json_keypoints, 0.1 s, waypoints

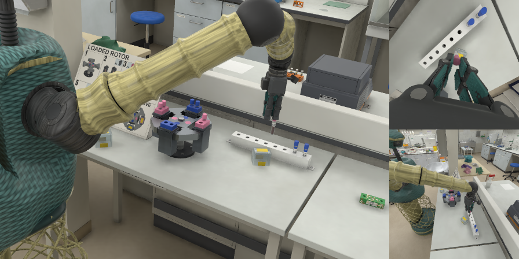R 802 -363 190, 0 -1 -100, -70 -71 0, 15. Base. Camera -518 -1110 881, 68 56 -46, 66 -74 7
{"arm": {"points": [801.0, -362.0, 309.7, 813.7, -350.4, 189.7, 789.4, -374.9, 189.7]}, "base": [0.0, 0.0, 0.000]}

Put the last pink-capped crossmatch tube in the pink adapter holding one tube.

{"arm": {"points": [782.9, -346.5, 319.5, 792.1, -335.0, 199.5, 773.2, -358.1, 199.6]}, "base": [-0.2, 0.0, 0.001]}
